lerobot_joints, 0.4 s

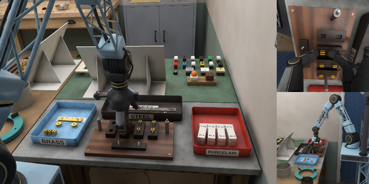R joints 37 28 18 126 -18 28 -8, 535 -188 47, 0 0 -100, 100 6 0, 27, tips 0 -26 176, 30 124 157, 0 24 178, -30 123 159. Torso joints 469. Camera -278 -450 686, 84 20 -50, 20 -98 -6
{"j1.pos": 37.4, "j2.pos": 28.3, "j3.pos": 18.4, "j4.pos": 126.2, "j5.pos": -18.5, "j6.pos": 28.2, "j7.pos": -8.2, "grip.pos": 18, "thumb_x.pos": 0.0, "thumb_y.pos": -26.3, "thumb_z.pos": 175.9, "index_x.pos": 30.3, "index_y.pos": 124.4, "index_z.pos": 156.9, "middle_x.pos": 0.0, "middle_y.pos": 24.0, "middle_z.pos": 177.5, "ring_x.pos": -30.3, "ring_y.pos": 122.6, "ring_z.pos": 158.9, "t1.pos": 469.0}

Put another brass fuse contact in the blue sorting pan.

{"j1.pos": 36.9, "j2.pos": 28.6, "j3.pos": 18.1, "j4.pos": 126.1, "j5.pos": -18.8, "j6.pos": 27.7, "j7.pos": -7.7, "grip.pos": 15, "thumb_x.pos": 0.0, "thumb_y.pos": -22.8, "thumb_z.pos": 175.9, "index_x.pos": 30.3, "index_y.pos": 124.3, "index_z.pos": 157.0, "middle_x.pos": 0.0, "middle_y.pos": 21.5, "middle_z.pos": 178.6, "ring_x.pos": -30.3, "ring_y.pos": 125.1, "ring_z.pos": 156.5, "t1.pos": 469.0}
